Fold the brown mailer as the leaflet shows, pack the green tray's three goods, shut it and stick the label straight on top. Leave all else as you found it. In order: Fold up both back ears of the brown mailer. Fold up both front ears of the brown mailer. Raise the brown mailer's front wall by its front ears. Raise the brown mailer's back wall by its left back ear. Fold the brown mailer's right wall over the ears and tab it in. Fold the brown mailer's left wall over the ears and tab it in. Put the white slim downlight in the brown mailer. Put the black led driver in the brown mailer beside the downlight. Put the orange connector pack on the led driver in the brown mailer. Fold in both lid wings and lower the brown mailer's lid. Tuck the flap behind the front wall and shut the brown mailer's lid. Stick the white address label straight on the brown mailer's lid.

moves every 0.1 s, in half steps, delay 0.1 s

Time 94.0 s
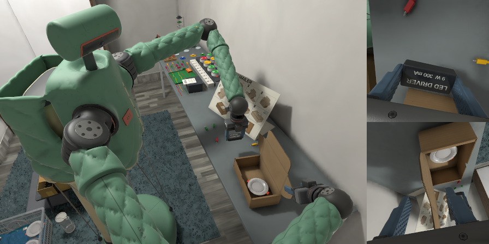C540 R596693378490569571401500486055e493657273 L558717468499600501599501517074e523608580

L540504376499504497500
L534512385e562522384
L529508400e550514396
L524506424500502500500e536514419
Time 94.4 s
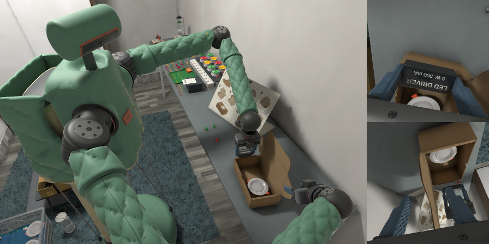C540 R596693378490569571401500486055e493656273 L566719441500600501599500515074e538611556

L515504450e524512441
L508502471e515510461
L502500488499500497500e508504475
hold
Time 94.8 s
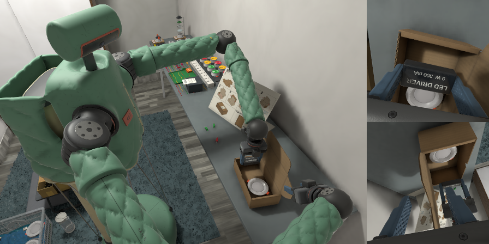C540 R596693379490569571401500486055e493657273 L570719431499600501599501514074e543613544

hold
L499500502
hold
hold
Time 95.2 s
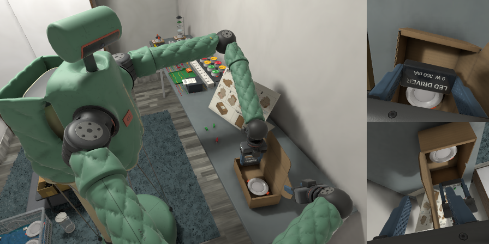C540 R596693379490569571401500486055e493657273 L570719431500600500599500514074e543612544

L499502504
L497502508
L497502508
hold
hold
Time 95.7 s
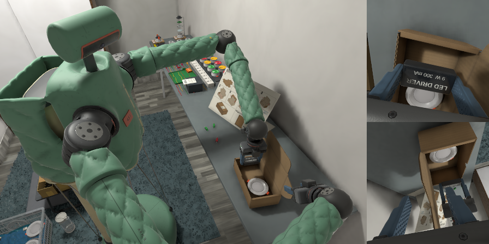C540 R596693379490569571401500486055e493657273 L570719431500600500599500514074e543613544

L499504502
L499514502
L499528502
L502550501
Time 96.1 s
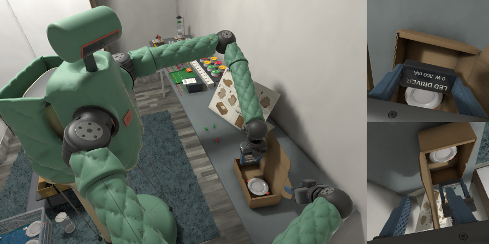C540 R596693379490569571401500486055e493657273 L570720432500600500599500514074e543613544

L504568501e510542476
L504572501e511544472
L504566501e508542475
Re513508511 L501550503e506536481
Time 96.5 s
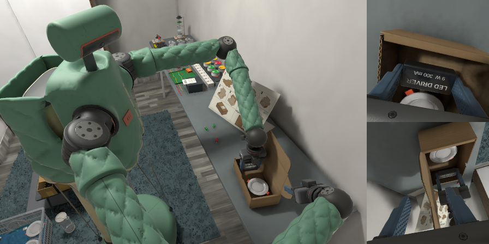C540 R596693379490569571401500486055e493657273 L571733431500600501599500514074e545621541

L499528502
L497514501
L497510503
hold
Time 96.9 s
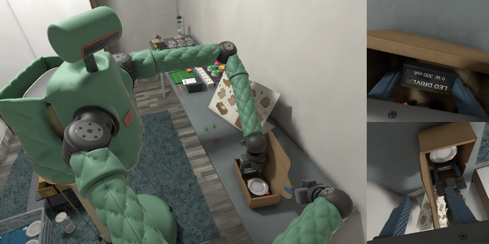C540 R596693379490569571401500486055e493657273 L571741431500600500599500514074e545626540

hold
L497502501
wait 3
L497500501
hold
hold
L497500501500500500511
hold
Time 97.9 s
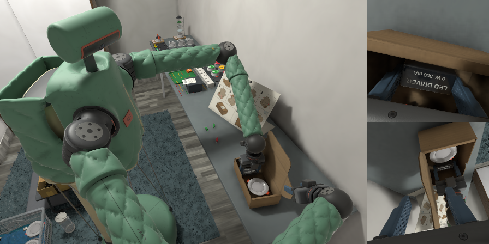C540 R596693379490569571401500486055e493657273 L571741431500600500599500514074e545626540

hold
hold
hold
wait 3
L497484501
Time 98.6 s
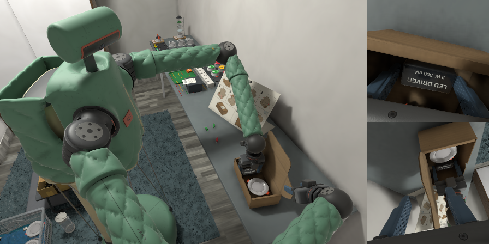C540 R596693379490569571401500486055e493657273 L571741431500600500599500514085e545626540

L497464501
Re513504513 L497436501e499464502
L496416505e497448509
L491410520e490448522
